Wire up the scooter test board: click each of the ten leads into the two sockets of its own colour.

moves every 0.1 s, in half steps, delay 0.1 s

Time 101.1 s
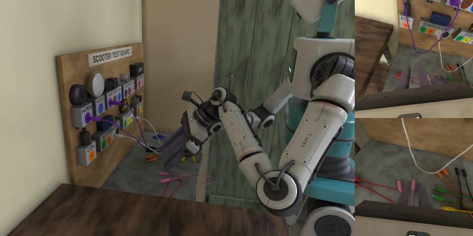C519 R494638487436577505509501600024e601596522 L491600443434574515492474596024e559586371

hold
hold
R494508501501500502500
R487518502
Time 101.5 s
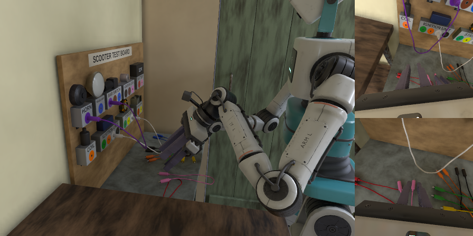C519 R494638487436577506509500600024e602596521 L491601443434574515492474596024e559586371

R487522502501500502500
R491524500
R496524500
R497520499
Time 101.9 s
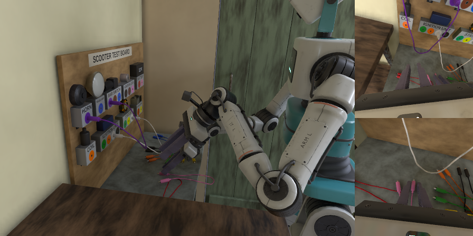C519 R492643487435576506509500600024e601596520 L491600443434574515492474596024e559586371

R500512500
hold
R500504500500500500477
hold
hold
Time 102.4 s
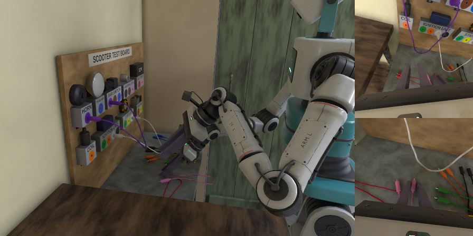C519 R492645487435576506509500600023e601596519 L491600443434574515492474596024e559586371

hold
hold
hold
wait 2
R502486508499500498500 L500514513497498499500
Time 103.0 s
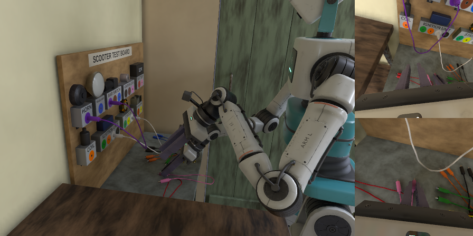C519 R492645487435576506509500600012e601596519 L491600443434574515492474596024e559586371

R502470517497500499500 L502532526495496498500
R504462540492500502500 L504548540490492498500e492518551
R511470564485500501500 L505562551487488497500e490522570
R514484582482500500500 L507570559486484498500e492526589
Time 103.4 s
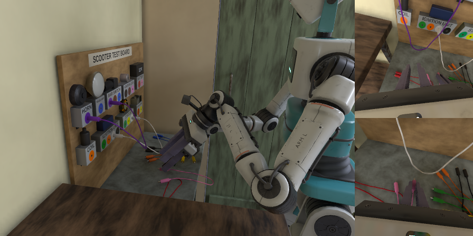C519 R493639493435576503509504600012e604597527 L492609449435576508487479597024e557590382

R515496593482500500500 L509574563483482497500
R515500589483500502500 L507574564483484497500
R512498579486500503500 L507574564483484497500
R510498562492500502500 L507570559485486496500
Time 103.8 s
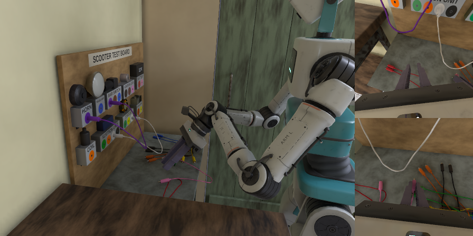C519 R496638512434575492509518598012e612597541 L493625463437577489474492596024e557594404

R508502543 L506562553490490498500
R502502521 L506550539495494498500
R501500506 L504534527
R500500500499500498500 L503518514
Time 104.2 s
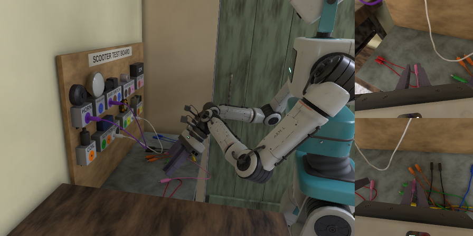C519 R497638520434574490509520598012e614597545 L495638473439577479467500594024e559594418

L500506504
hold
hold
hold
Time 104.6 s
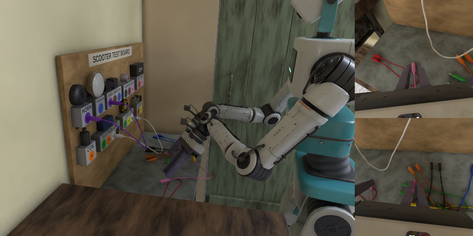C519 R497638520435575490509521597012e614596545 L495639475439577479468500595024e560594418

hold
Re505510475
Re507518456
Re506518454
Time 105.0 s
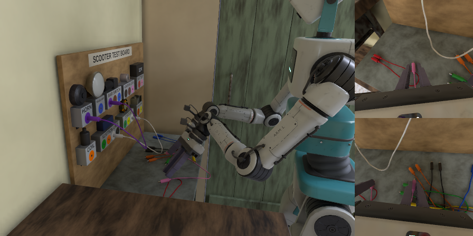C519 R497638520435575490508521597012e614598540 L495639475439577479468500595024e560594418

hold
hold
hold
L497502499501500497500
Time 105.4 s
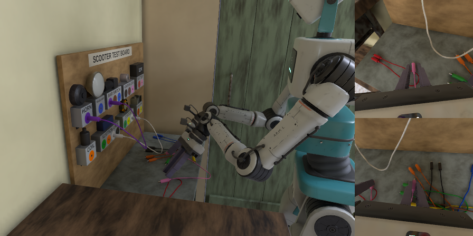C519 R497638520435575490509521597012e615600537 L495639475439577479468500595024e560594418

L496502497502502495500
L496504496504502489500
L496508497505502488500e489494492
L496512497505502491500
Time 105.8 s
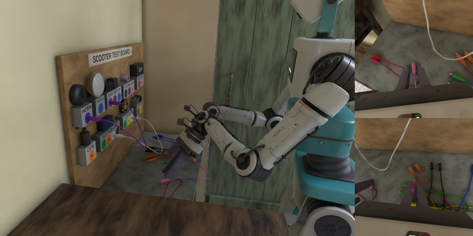C519 R497638520435575490509521597012e615599537 L494640474444581482469499595024e558593416

L499514498501502493500
L500514500
L499512503
L500508509
